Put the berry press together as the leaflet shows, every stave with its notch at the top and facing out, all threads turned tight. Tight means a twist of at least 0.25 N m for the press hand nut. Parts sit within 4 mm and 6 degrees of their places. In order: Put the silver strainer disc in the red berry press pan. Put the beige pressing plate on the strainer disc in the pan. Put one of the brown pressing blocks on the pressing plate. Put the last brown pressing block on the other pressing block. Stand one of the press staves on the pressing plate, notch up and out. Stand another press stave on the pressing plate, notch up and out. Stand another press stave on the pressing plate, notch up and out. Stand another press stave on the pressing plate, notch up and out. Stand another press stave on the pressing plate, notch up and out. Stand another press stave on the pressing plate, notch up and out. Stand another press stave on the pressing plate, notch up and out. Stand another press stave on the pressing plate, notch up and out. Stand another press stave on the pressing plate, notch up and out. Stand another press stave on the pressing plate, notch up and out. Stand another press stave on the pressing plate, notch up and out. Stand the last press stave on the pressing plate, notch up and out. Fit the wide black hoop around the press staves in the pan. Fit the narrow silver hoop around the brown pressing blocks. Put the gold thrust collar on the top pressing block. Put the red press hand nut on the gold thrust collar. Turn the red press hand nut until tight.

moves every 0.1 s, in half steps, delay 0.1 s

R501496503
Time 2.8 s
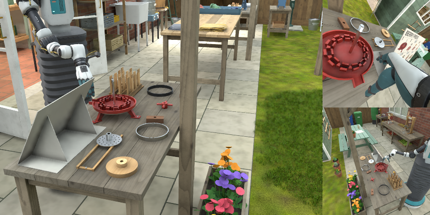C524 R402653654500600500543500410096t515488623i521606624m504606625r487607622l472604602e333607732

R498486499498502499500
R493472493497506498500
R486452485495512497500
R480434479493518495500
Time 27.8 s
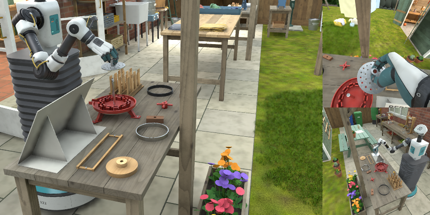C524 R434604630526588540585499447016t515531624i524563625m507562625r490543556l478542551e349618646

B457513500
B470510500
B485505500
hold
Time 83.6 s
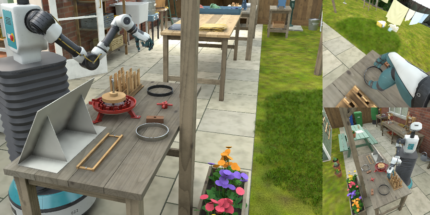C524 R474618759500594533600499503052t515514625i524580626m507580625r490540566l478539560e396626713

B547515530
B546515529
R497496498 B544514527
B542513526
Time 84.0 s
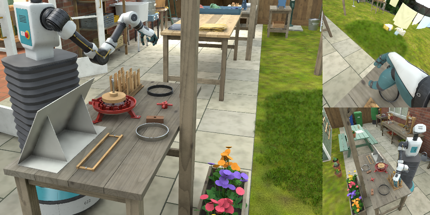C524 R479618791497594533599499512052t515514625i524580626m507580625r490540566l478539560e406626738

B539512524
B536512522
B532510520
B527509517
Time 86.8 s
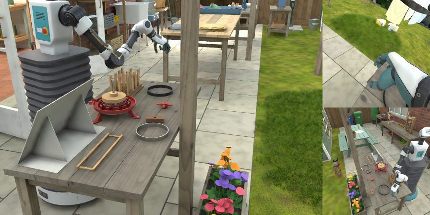C524 R502637791503597526600499492052t515514625i524580626m507580625r490540566l478539560e428632729

R541538409496520499500
R543538408496520499500
R542536410494520501500
R542538407496520502500
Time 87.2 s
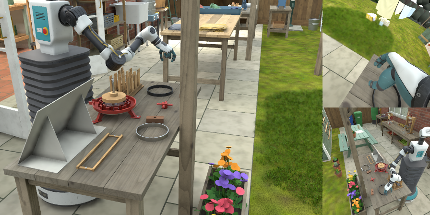C524 R511646771506597522597499478052t515514625i524580626m507580625r490540566l478539560e432626710

R541538409496520502500
R543538408494520501500
R542536410494520501500
R542538410494520501500
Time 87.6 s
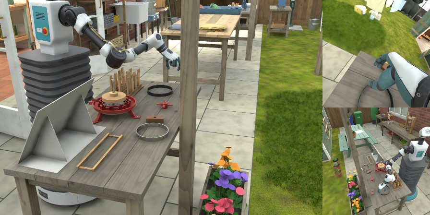C524 R521655752507598518593500464052t515514625i524580626m507580625r490540566l478539560e435617697

R542538410496520502500
R542538410496520502500
R542538410496520502500
R540542416496518499500
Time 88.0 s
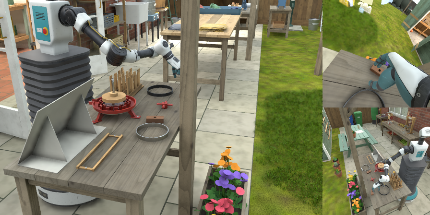C524 R530664733507599514587501451052t515514625i524580626m507580625r490540566l478539560e436613693

R536544426496516499500
R521546451497512501500
R509542477
R501526496498502499500
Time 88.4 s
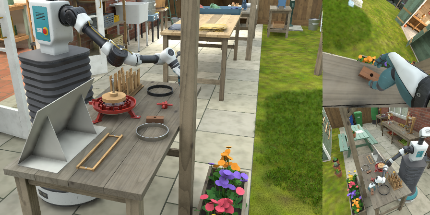C524 R536674722508599512583501444052t515514625i524580626m507580625r490540566l478539560e436617698

R497508501
hold
hold
hold
R497514498
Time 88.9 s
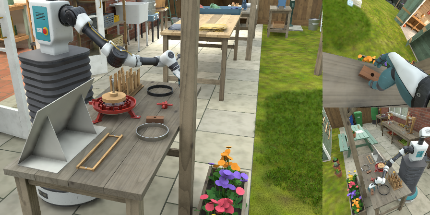C524 R536675721508599511582500443052t515514625i524580626m507580625r490540566l478539560e436618700

R497532498
R496538499
R497532501500502500500
R497518501
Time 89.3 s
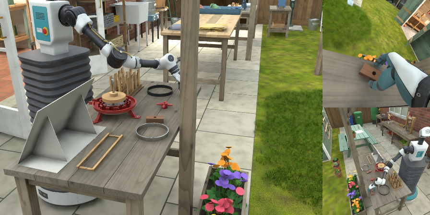C524 R536682721508599512582500443052t515514625i524580626m507580625r490540566l478539560e435621704

R497504501500500500500
hold
hold
Rt500512500i500488500m500488500
hold
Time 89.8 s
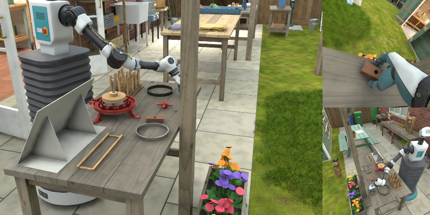C524 R536684721508599512582500443052t515514625i524580626m507580625r490540566l478539560e435621705

Rt500505500i500495500m500495500
Rt500509498i500496499m499497499r500500499l501500499
Rt501518495i499492497m499493497r500500497l501500497
Rt502527492i499487497m499487496
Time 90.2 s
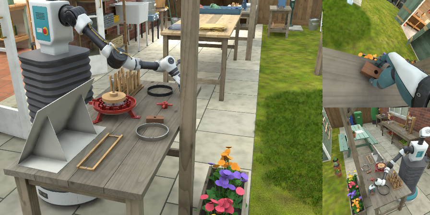C524 R536684721508599512582500443033t515523624i524571626m506571625r490540566l479539559e435621705

Ri498487496r500500497
Ri498486497m500487496r500500497l501501497
Rr500500497
Rt502523493i499488497m500489496r500500497
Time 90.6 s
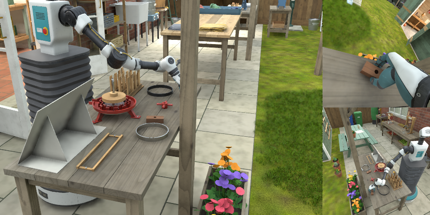C524 R536684721508599512582500443030t515524624i523570625m506570625r490540562l479540555e435621705

Rt502522494r500500497l500500498
R497482501t502519495i499490498m500491497l500500498
R498460499t502518495i499491498r500501497l500500498
R498432503500498500500t502517495i499492498m500492497l500501498
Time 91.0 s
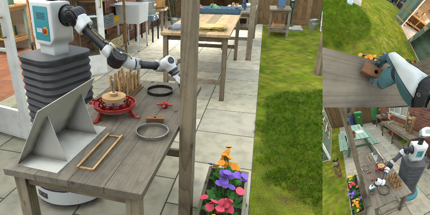C524 R536682721508599512582500443031t515524624i523570625m507570625r490540559l479540553e435621704

R494410513500494500500t502516496m499492498
R486404534500484500500r499501499
R480412557500474500500t501517496l500501499
R477420576500466500500t501518496i499491498r499501499
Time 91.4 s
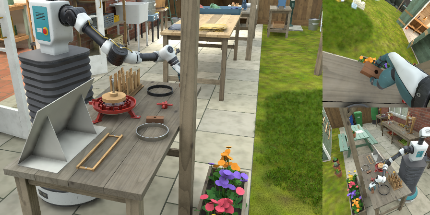C524 R534663728507599512588500452031t515524624i523570625m506570625r490541557l479541551e438611693

R476428581499462502500m500492497r500501499
R476428585500460500500
R477428583500462500500t501517496r500502499
R477430583500462500500
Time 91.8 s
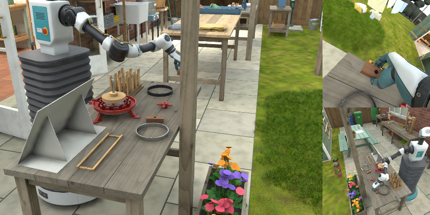C524 R530651743504599513597500474031t515524624i523570625m506570625r490542556l478541551e439607691

R477428583502462501500
R477428583502462501500
R475430582500462500500t501516496i499492498
R474430584500460500500
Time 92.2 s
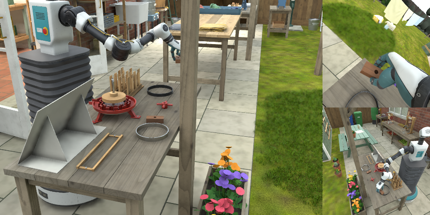C524 R525635762499599514600500505031t515524624i523570625m506570625r490543556l478542551e443608700

R476430585500460500500
R476428585500462500500
R475432582500464500500
R475430582500462500500
